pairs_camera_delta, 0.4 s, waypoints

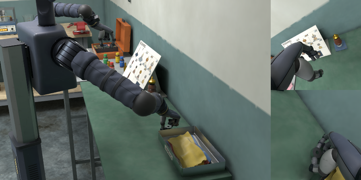R 165 195 1709, 3 93 38, 77 -26 58, 16, tips 17 25 107, 17 67 108, 6 45 63, -10 42 56, -22 42 51. L -152 -236 1877, 4 94 33, -86 21 -47, 33, tips 16 -22 125, 24 -71 126, 6 -71 126, -10 -40 66, -22 -39 59. Base. Camera 843, -2 -93 -37

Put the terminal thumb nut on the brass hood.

R: position x=-11 y=-105 z=+6 rotation rx=+0.1 ry=-1.2 rz=-0.1 grip=-15 thumb thumb_x=+1 thumb_y=+5 thumb_z=-3 index index_x=+1 index_y=-7 index_z=-3 middle middle_x=+0 middle_y=+0 middle_z=+0 ring ring_x=+0 ring_y=+0 ring_z=+0 little little_x=+0 little_y=+0 little_z=+0 | L: position x=+0 y=+0 z=+0 grip=+1 thumb thumb_x=+0 thumb_y=+0 thumb_z=+0 index index_x=+0 index_y=-1 index_z=+0 middle middle_x=+0 middle_y=+0 middle_z=+0 ring ring_x=+0 ring_y=+0 ring_z=+0 little little_x=+0 little_y=+0 little_z=+0 | base forward=+0 left=+0 turn_left=+0.0
